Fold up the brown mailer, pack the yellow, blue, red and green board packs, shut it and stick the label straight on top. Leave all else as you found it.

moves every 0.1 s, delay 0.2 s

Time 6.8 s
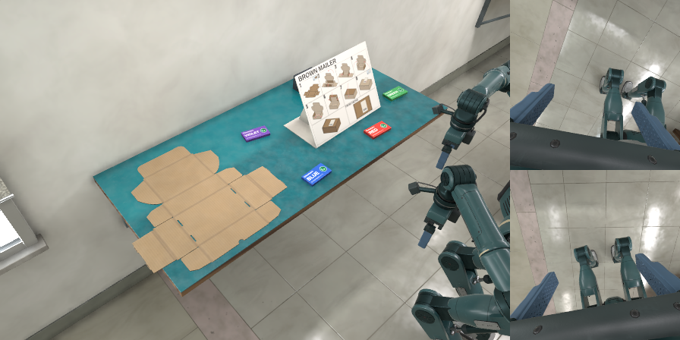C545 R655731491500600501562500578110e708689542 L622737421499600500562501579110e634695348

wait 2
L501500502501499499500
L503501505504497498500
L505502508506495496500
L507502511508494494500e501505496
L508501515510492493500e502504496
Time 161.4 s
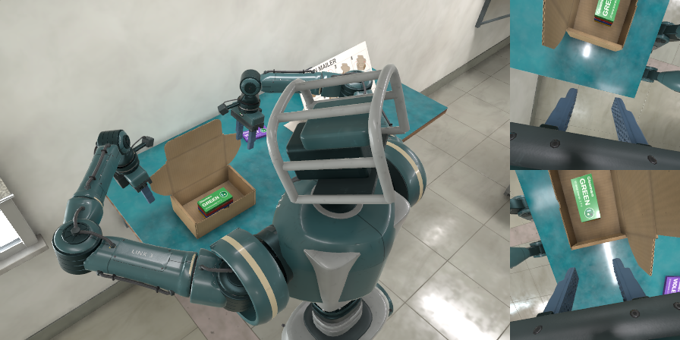C545 R492722505487599489439501579050e572670498 L421720449517598511566497425050e418668371

R481496544496500504500 L490497549503504498500
R487498528498500503500 L494499531
R495500510 L498500511
R499500500 L499500501501500500500
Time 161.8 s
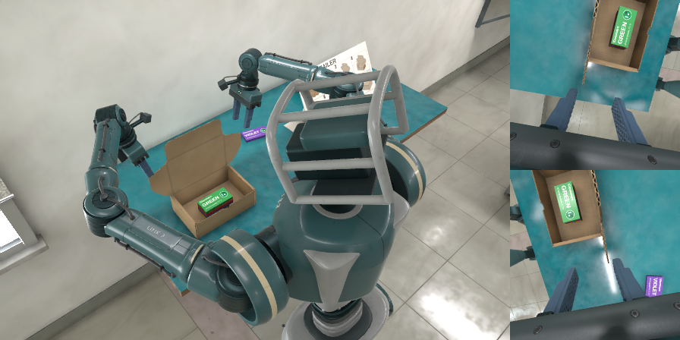C545 R486718523481597482438503579050e560672496 L418718470522597513562497421050e426670391

hold
L499501500
hold
hold
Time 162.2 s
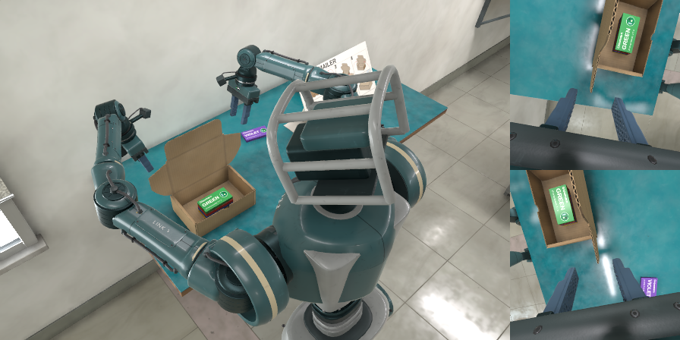C545 R485718524481597482438502579050e560672496 L418718471522597514561497421050e426670391

R496519498 L502512502e501501501
R492538496e494515500 L505525505
R490548494e494519499 L507532507
R491542495500500500460e493517498 L507531507
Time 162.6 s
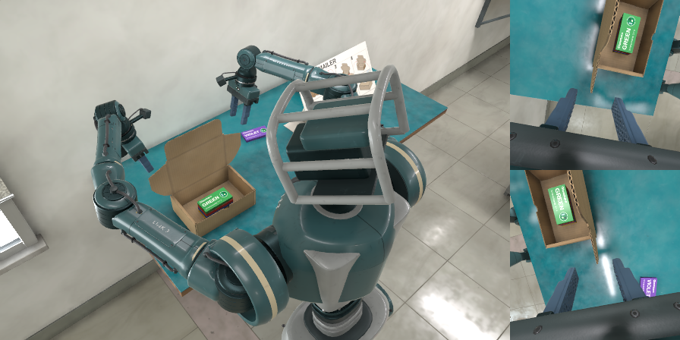C545 R484723523481597483438502579050e559675496 L418721471522597514561498421050e427671392

R495528496500500500460 L507531506
R498511498500502501460 L506529506500500500460
R501500497501513500463 L504518504500500500460
R504499494501526499500 L502506501500498501460
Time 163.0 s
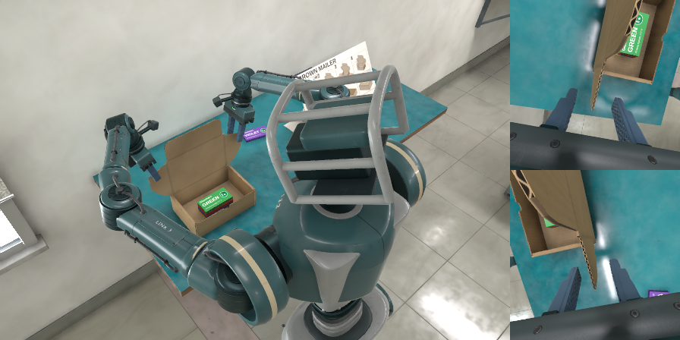C545 R481738522481597482438502579033e557680495 L421735474522597514562497421050e428677394

R505499491501532500500 L503500497500486501461
R504499490501534500500 L506500494500474501500
R503499490501534499500e515491503 L508500493500468501500
R501499491501534499500 L508499494500466501500
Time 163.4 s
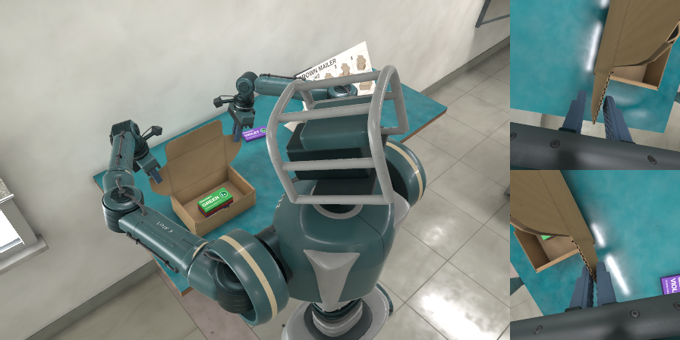C545 R482737519476597491470502595003e566679498 L423738474519597516571498430016e425677391

R500500490501534499500 L510499495500466501500
R499500490500534499500e500491499 L509500496500466501500
R498499491500534499500e496489499 L509500497499466501500e500488497
R497499491500535499500 L509499498499466501500e502485501
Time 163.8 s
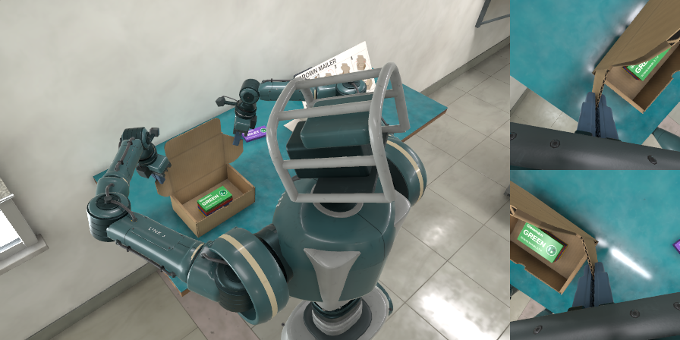C545 R482737514475597503517501598002e569675498 L427738472509597523595499470003e422674384

R496499492501535498500 L508500500499466501500e504485505
R496501493501535498500 L508501500499465501500
R495500494500535498500 L507500502499465501500
R496501495501533500500 L507500503499465502500
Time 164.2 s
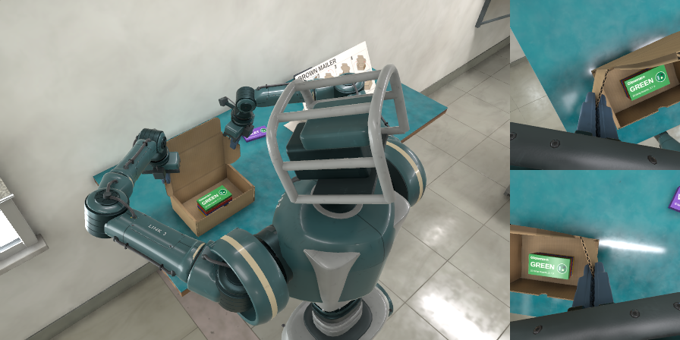C545 R480737510480597515561501579002e564672497 L431737472497597525598499517003e424668386

R502503493507522505500 L506500504499465502500
R510507491514510510500 L505500503500467503500e512491515
R516512488520503514500 L505502495506477506500e505488504
R518516486523502516500 L506506487512489511500
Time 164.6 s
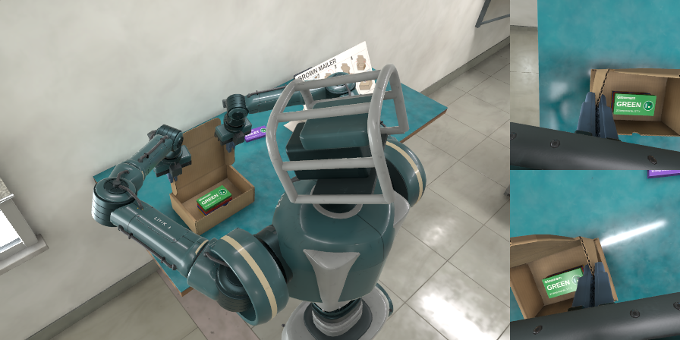C545 R479738506482595526585501553003e563671497 L436738474486597521580499560003e428666392

R517520485523502517500e512514503 L506510481517496515500
R515523487523502517500e504525502 L507514480520497517500
R515526490522503516500e497533500 L508516481521497517500e497501496
R514527492521503516500e491540498 L508519483522497517500e497523504
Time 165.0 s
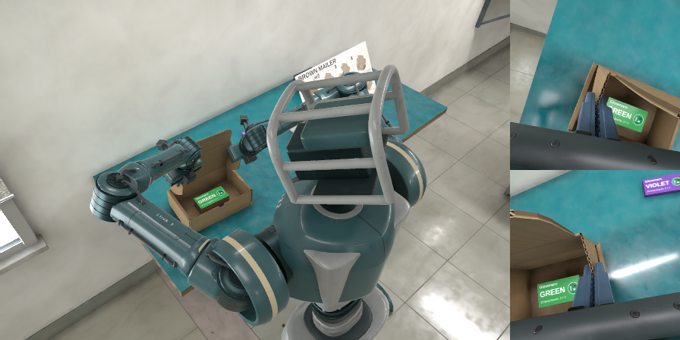C545 R484743499460574553583506555002e570676498 L440741469468587538573497569003e426663388

R512526494519503515500e489540495 L507520485522498517500e497540506
R510524496516503513500 L506521487523498516500
R507519499511504509500 L505520490522498515500e499561499
R506514501507504506500e498525494 L504518492520499513500e501564493
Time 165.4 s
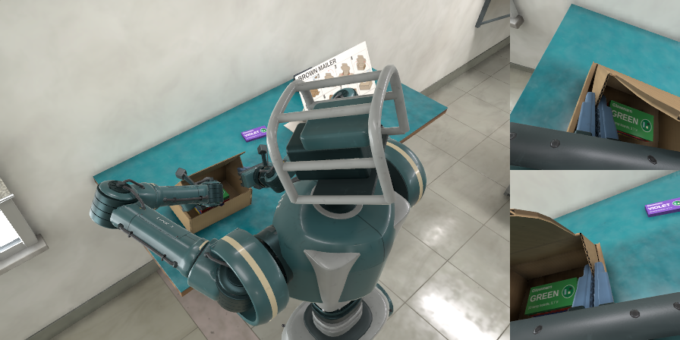C545 R488752494444543571581509558002e566691496 L445749463449561561573494568003e426676391

R505509502503503503500 L501514494516499511500e503551492
L500509496512499508500e505533496
L499505498507499505500e503518498
hold
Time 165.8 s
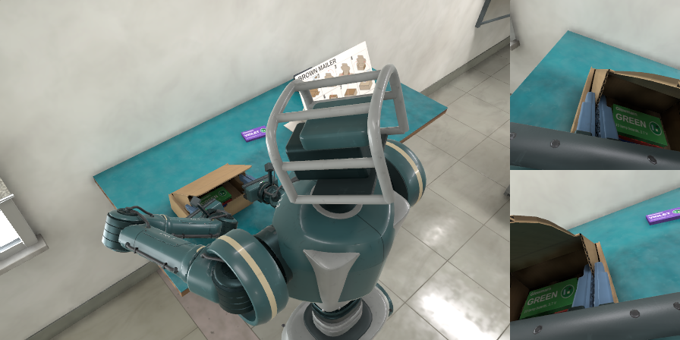C545 R489756493442530576581510558002e565698495 L447756461441536572575491566003e427695389

hold
hold
R500500500500500500500 L500500500500500500500
hold
hold
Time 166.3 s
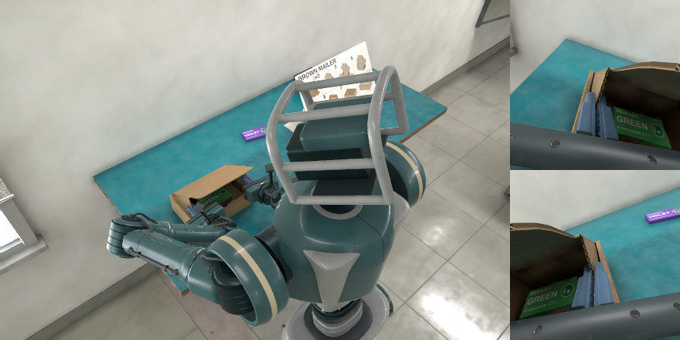C545 R489757493442530576581510558002e565698495 L447756461440532573575491566003e427697389

hold
R500500500500500500500 L500500500500500500500
hold
hold
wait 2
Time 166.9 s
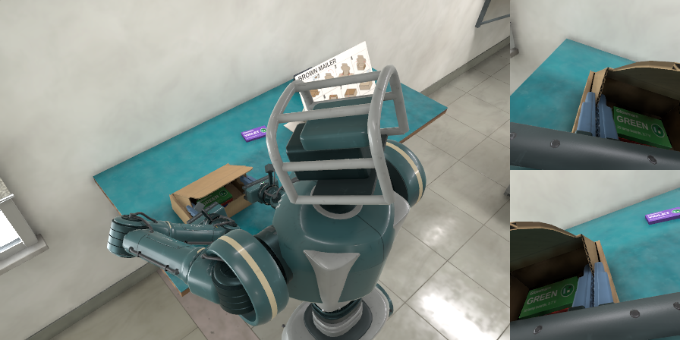C545 R489757493443531576581509558002e565698495 L447756461439532573575492566002e427697389

R500500500500500501520 L500500500501500500520
hold
hold
hold
hold
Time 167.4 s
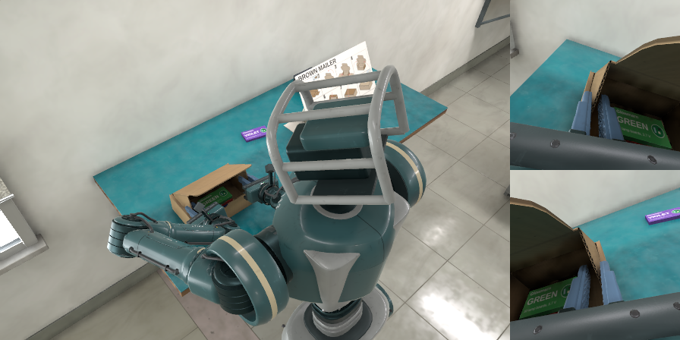C545 R489757493442530576581510558022e565699495 L447756461439531573574491566020e427697389

hold
R504498496499501500500e505504500 L503498494
R512495490499502500500e513510500 L509496485501499499500e497510489
R520493494494500498478 L512492482496501498500e493505485
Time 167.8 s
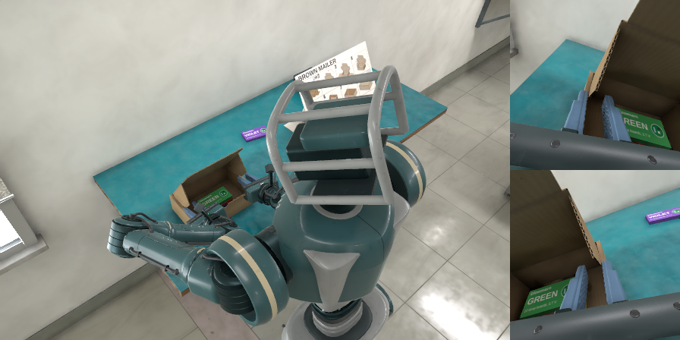C545 R489756492443531576581510557022e566699495 L448756460439531573575491566022e427697389

R524493509486496494500 L509488487486505496500e489485487
R524493522478492491500 L507484494478508494500e487467490
R524495525473490489500 L507484496475509494500e490463493
R519496523473490489500e558459498 L507484496477508494500e493463495
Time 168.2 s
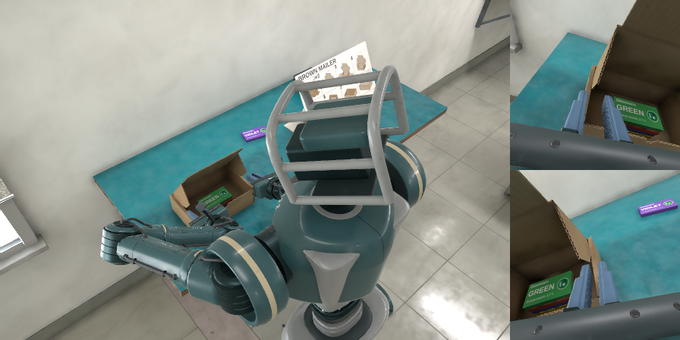C545 R498754495442548566580515559001e582691498 L452752454445547570578498563022e423693384

R512498521475491490500e542471494 L506486495479507494500e495467496
R506498520477492492500 L505488496481507494500
R500499517480493493500 L504490496484506495500
R496500514483494494500 L503491497487504496500
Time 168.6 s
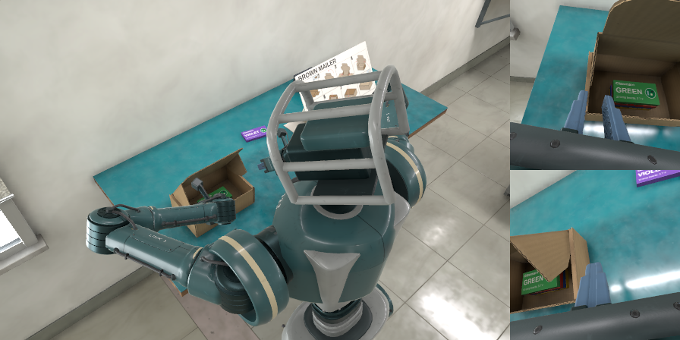C545 R504753504444575536574526562000e600677497 L455745452458570557585509552022e421679382

R494501512485495494500 L503493498488504497500
R494501513486496494500e481486502 L503493498488504497500
R492501513485495494500e484501503 L505490497489507500540
R490503513483494494500e486515504 L507484496491512505540
